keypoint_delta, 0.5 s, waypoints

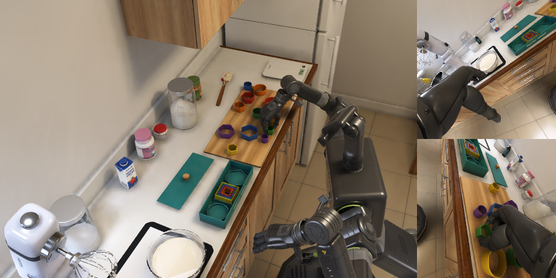R 201 1292 1415, 0 100 0, -89 0 -45, 17, tips 15 25 124, 15 70 125, 6 44 73, -10 40 65, -21 39 59. L 134 1047 640, 0 100 0, 90 0 -43, 96, tips 15 12 123, 21 -106 124, 4 -106 125, -13 -107 122, -28 -104 102. Base. Camera 1331, -4 69 73, 100 6 0

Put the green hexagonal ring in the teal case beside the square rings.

R499466498487499493515499508t501515496i501486497m500500494r500500494l501500495 B500500500
